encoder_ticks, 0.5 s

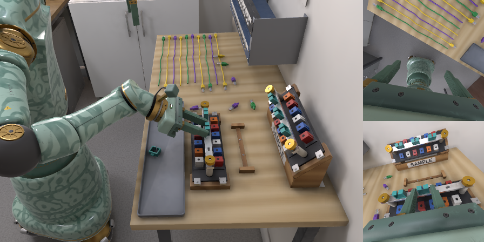R joints 68 85 -71 129 33 -69 -76, 550 -424 87, 83 -24 -50, -27 -96 0, 33. L joints 136 21 -99 101 -94 105 -136, 456 48 228, 0 0 -100, 0 -100 0, 110. Torso joints 206. Camera 360 -968 625, 18 72 -67, 96 -27 -4
2817,3020,1238,3515,2427,1267,1188,33,3595,2283,920,3201,978,3248,504,110,206

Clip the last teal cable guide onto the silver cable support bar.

2859,3032,1277,3539,2572,1205,1144,33,3595,2283,920,3202,978,3248,504,110,206
